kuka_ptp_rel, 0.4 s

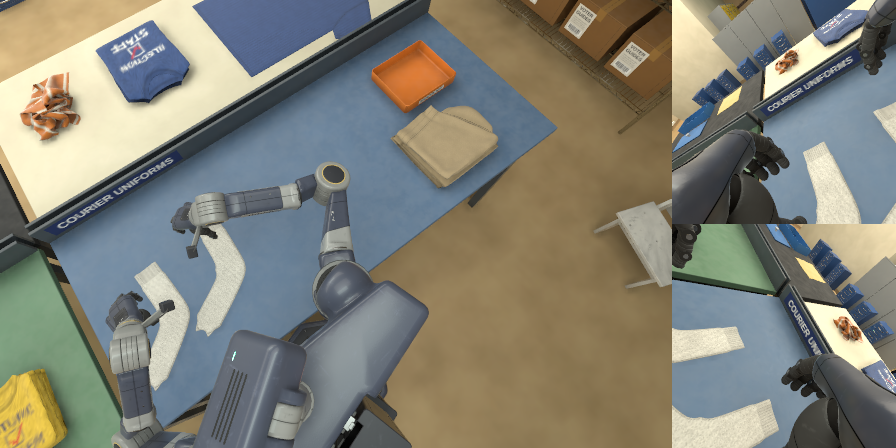R joints 44 81 -74 99 65 -76 30, 534 -129 1030, -1 -1 -100, 92 39 -1, 80, tips 15 0 124, 21 94 125, 4 95 126, -13 94 122, -28 95 107. L joints 28 56 -51 116 30 -106 41, 488 107 1049, 10 -4 -99, -99 10 -10, 55, tips 15 -12 124, 21 -82 125, 4 -82 125, -13 -82 121, -28 -85 110. Torso joints 581. Base. Camera 15 -109 2016, 21 -26 -94, -80 -59 -1

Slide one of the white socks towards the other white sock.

R: PTP_REL {A1 0.15, A2 -0.03, A3 0.03, A4 0.10, A5 0.03, A6 0.01, A7 -0.05}
R: GRIP(79.9)
L: PTP_REL {A1 -0.12, A2 0.06, A3 -0.03, A4 0.03, A5 -0.05, A6 -0.10, A7 0.11}
L: GRIP(55.1)
SET_base({forward 24.6, left 75.5, turn_left 1.45})
